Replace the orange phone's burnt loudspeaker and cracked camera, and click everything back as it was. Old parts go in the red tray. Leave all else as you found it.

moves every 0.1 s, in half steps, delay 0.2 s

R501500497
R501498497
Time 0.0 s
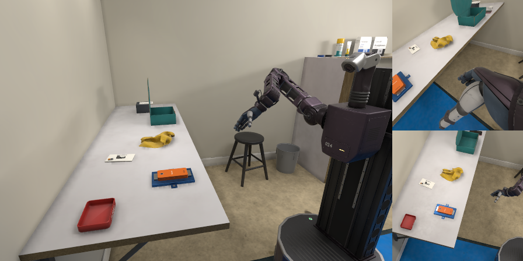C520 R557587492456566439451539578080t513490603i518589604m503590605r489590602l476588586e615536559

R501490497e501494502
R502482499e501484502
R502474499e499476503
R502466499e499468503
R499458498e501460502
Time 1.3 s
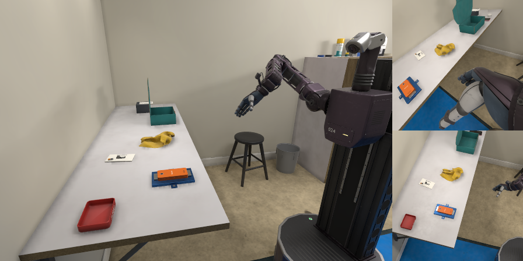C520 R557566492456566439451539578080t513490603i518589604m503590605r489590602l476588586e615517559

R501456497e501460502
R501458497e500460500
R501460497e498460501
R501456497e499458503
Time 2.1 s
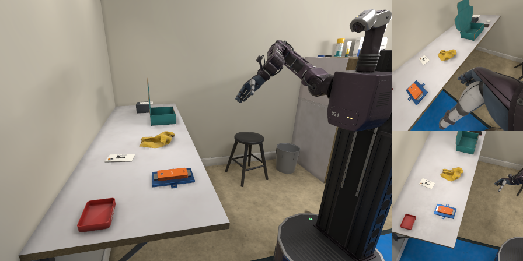C520 R557548492456566439451539578080t513490603i518589604m503590605r489590602l476588586e615499559

R501458497e500460500
R499458498e499460503
R501458497e499460503
R501456497e501458502
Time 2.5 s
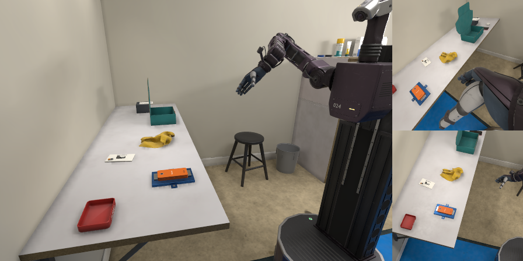C520 R557539492456566439451539578080t513490603i518589604m503590605r489590602l476588586e616490559

R501454497e501458502
R502456499e499460503
R502452499e501456502
R501454497e501456502
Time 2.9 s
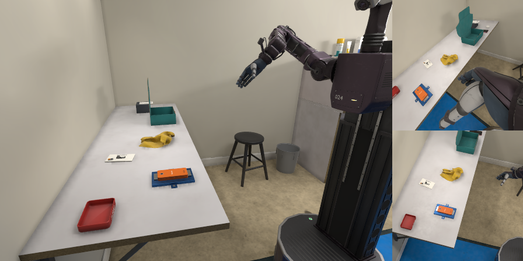C520 R556530492456566439451539578080t513490603i518589604m503590605r489590602l476588586e615481559

R501456497e500458500
R501458497e499460503
R501454497e499458503
R501458497e498458501
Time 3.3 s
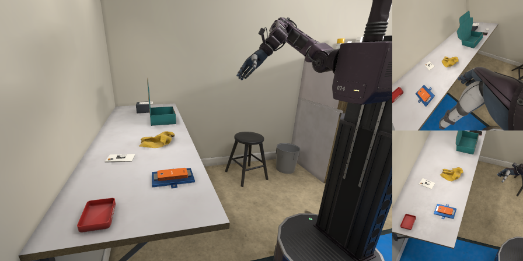C520 R557521492456566439451539578080t513490603i518589604m503590605r489590602l476588586e615472559

R501466497e497462502
R501474497e497470502
R501482497e499482503
R502492499
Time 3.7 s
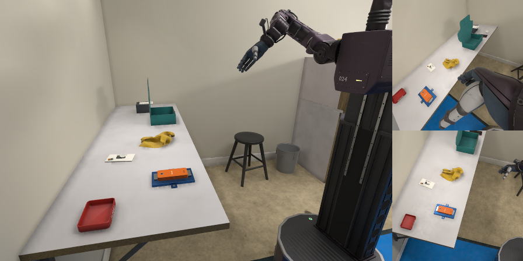C520 R556513492456566439451539578080t513490603i518589604m503590605r489590602l476588586e615463559

hold
hold
hold
hold
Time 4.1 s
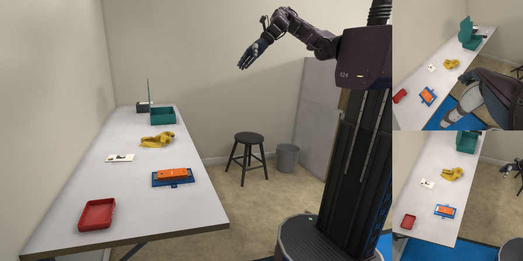C520 R557511492456566439451539578080t513490603i518589604m503590605r489590602l476588586e615460560

Ri499500500m500489500r500496501
R501498497i497500500m500467492r500476499l501487505
Ri496500500m501452473r501449481l504461502
Ri496500500m502459461r502449459l506446482
Rm502479465r503469456l505459462
Rm501494481l503482463
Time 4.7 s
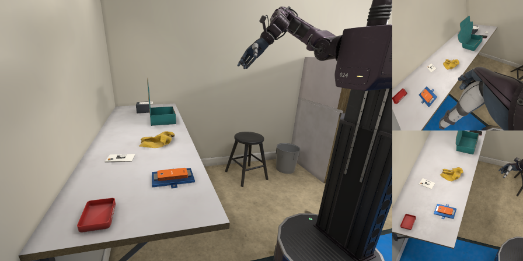C520 R557511492456566439451539578071t513490603i515589604m503558598r489564601l477573591e615460559

Rm500499493r500500489
Rr500501497l501500495
Rr500500498l500500498
R504508495497500495500
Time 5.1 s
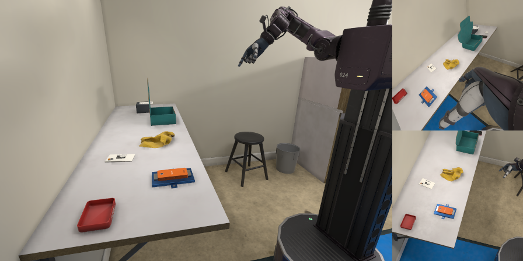C520 R557511492456566439451539578060t513490603i513588604m505537563r492534557l482533553e615460559

R512524493489500486500l500500499
R521544489479502473500l500500499
R532562483469504461500
R544574476459504448500
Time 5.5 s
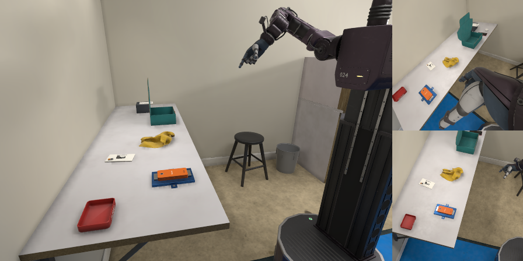C520 R558513492459566437453544576060t513489603i513588604m505537563r492534556l482532551e614462560

R555576464448506438500e492582533
R565572453435510429500e497596533
R568560442424516422500e503612531
R564542437416524418500e511626526
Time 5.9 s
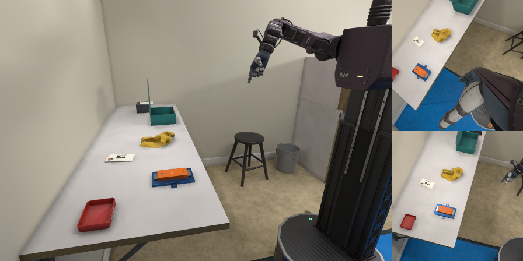C520 R567527487478556420476576560060t513489603i513588604m505537563r492533555l482532550e612475565

R553526437409532413500e525636522
R534514444408542411500e536642513
R511510456407552407500e550646505
R488516472411560402500e564648493
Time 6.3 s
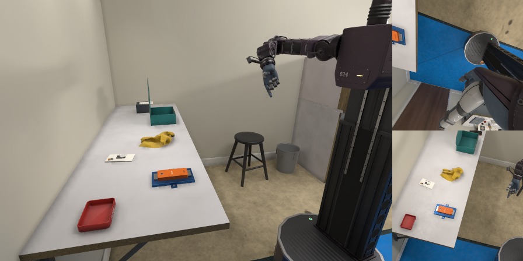C520 R579535474483512402534594506060t513489603i513588604m505537563r492533555l482532550e614498571

R471536492418566398500e580644481
R467562504428568394500e590632471
R476592510438564392500e594614461
R489618509448560389500e600602453
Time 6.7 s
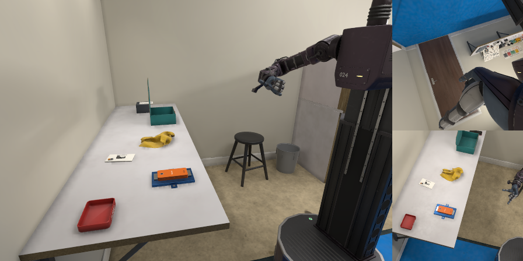C520 R576538469439480423569536437060t513489603i513588604m505537563r492533555l482532550e627527570

R513632502456552391500e600586445
R536638490461542395500e598572442
R556630477465532402500e591556442
R571614466470524408500
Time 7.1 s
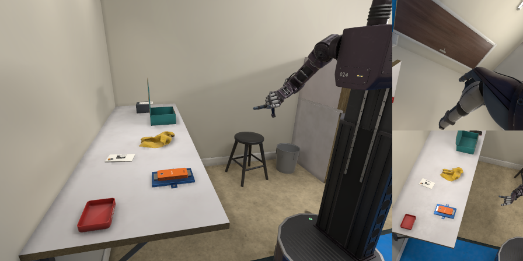C520 R573561472411518459532462413060t513489603i513588604m505537563r492533555l482532550e646549560

R577594457474516420500
R574570457478510434500
R564550458480506449500e549516461
R547534466486504462500
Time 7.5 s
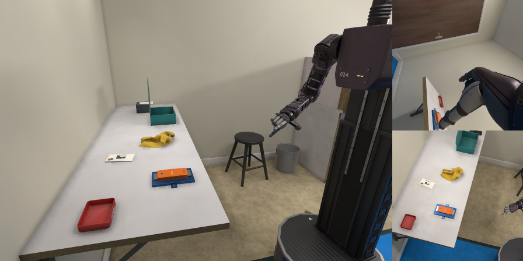C520 R587587467431563464482438424060t513489603i513588604m505537563r492533555l482532550e663558548

R530520477490502476500
R514508489495500489500
hold
hold
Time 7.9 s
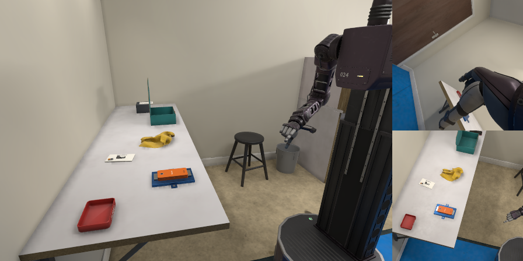C520 R598595460450576459462438432060t513489603i513588604m505537563r492533555l482532550e672561542

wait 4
R498500497
hold
hold
hold
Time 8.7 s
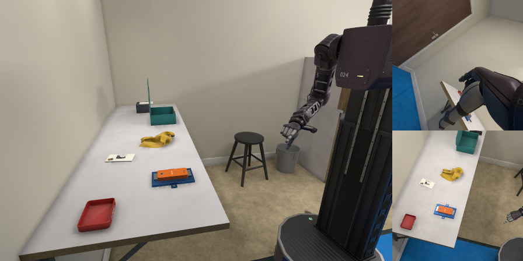C520 R599595459451576458461438432060t513489603i513588604m505537563r492533555l482532550e671561542

B502498501
B506494504
B511489508
B517483513
B523478517
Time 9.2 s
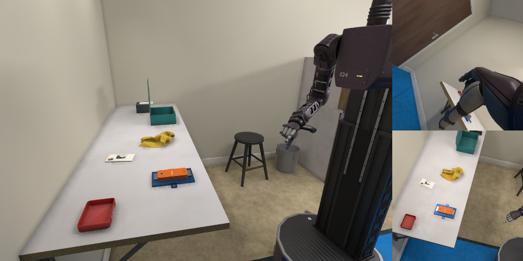C520 R598595459451576458462438432060t513489603i513588604m505537563r492533555l482532550e670561542

B529473521
B534469523
B538464527
B542460530
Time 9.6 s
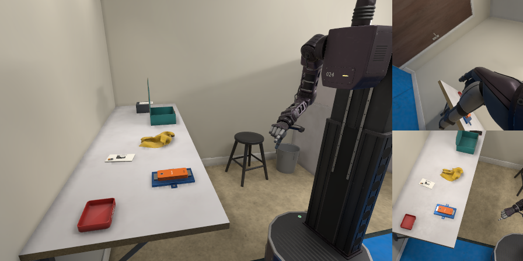C520 R585595460454576455465438430060t513489603i513588604m505537563r492533555l482532550e655561546

B545457532
B549455534
B551453536
B554450538
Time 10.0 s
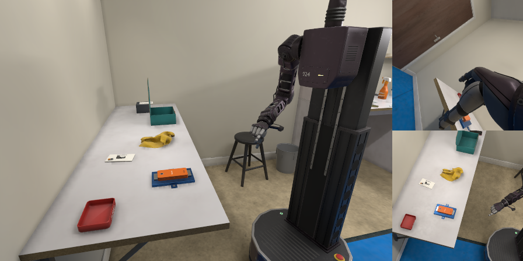C520 R563595461458576451471438427060t513489603i513588604m505537563r492533555l482532550e627561553

B554450539
B554450538
B555449539
B555450538
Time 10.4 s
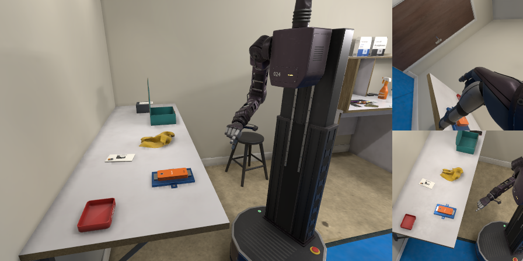C520 R536595459463576447480438424060t513489603i513588604m505537563r492533555l482532550e591561557

B553451537
B552452537
B549455535
B545458532
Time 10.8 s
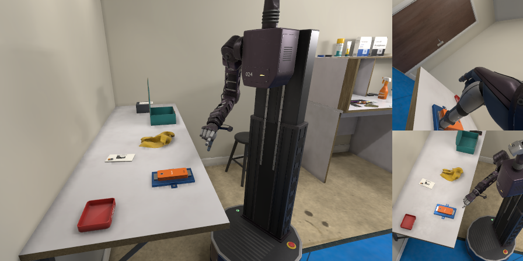C520 R510595454469576443488438423060t513489603i513588604m505537563r492533555l482532550e552561557

B542461529
B537464527
B532469523
B528473520
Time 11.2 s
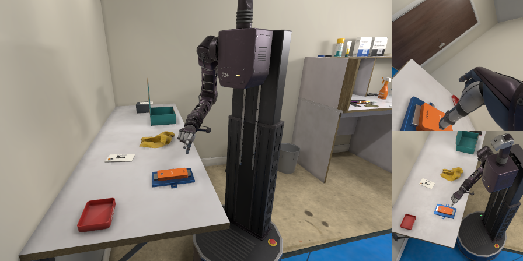C520 R488595448475577441495438422060t513489603i513588604m505537563r492533555l482532550e520561554

B523478517
B518483513
B512489508
B506494504
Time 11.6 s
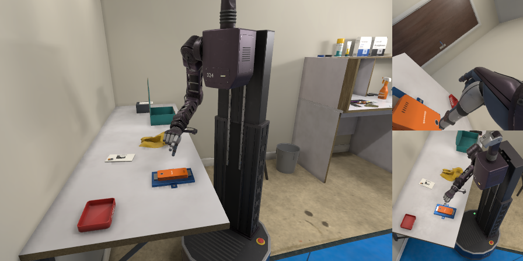C520 R475596443478577439500438422060t513489603i513588604m505537563r492533555l482532550e500561551

hold
hold
hold
hold
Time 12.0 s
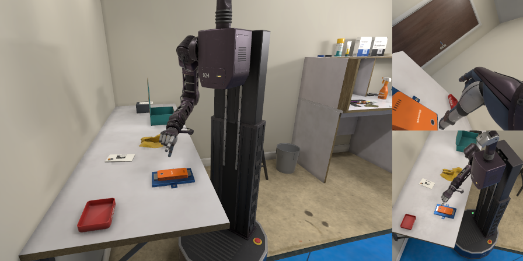C520 R473595442479576439501438422060t513489603i513588604m505537563r492533555l482532550e494561550

hold
hold
hold
hold
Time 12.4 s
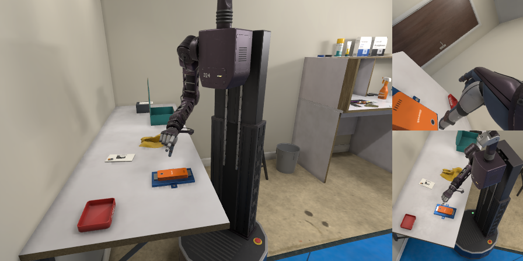C520 R473595442479576439501438422060t513489603i513588604m505537563r492533555l482532550e494561550

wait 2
R501504497506498499500t500508501i500495501
R501508494513494494500t500511497
R503514493523490491500t500509498i500495500
R503518493529488487500t500505496i500499498
R502520492534486486500t500501498
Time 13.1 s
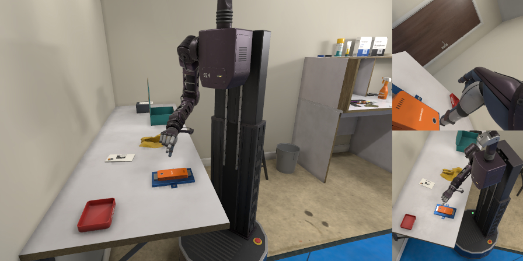C520 R473596442481579442501441419051t513496604i513582606m505537563r492533555l482532550e494562549

R502522492536486485500
R502522492534486486500t500503500i500498499
R505522492534486486500t499500500i500498497
R505522492534484486500
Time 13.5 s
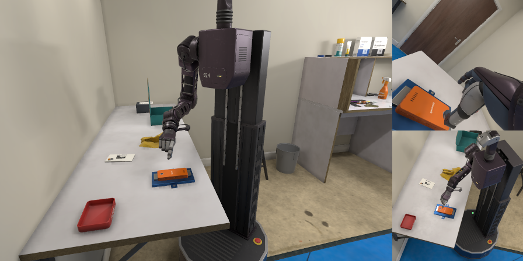C520 R474601441494591460504460408045t513501600i513580604m505537563r492533555l482532550e490565544

R503522493534484486500
R502522492534486486500
R502524492534486486500t501499500
R503522493526490489500
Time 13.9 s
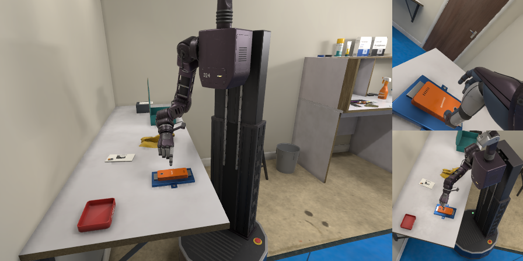C520 R475606441506598482512482402043t512501601i513578602m505537563r492533555l482532550e481568536

R504522495516492492500
R503520498
R502516499503498498500e507504493
R502510499e510504496
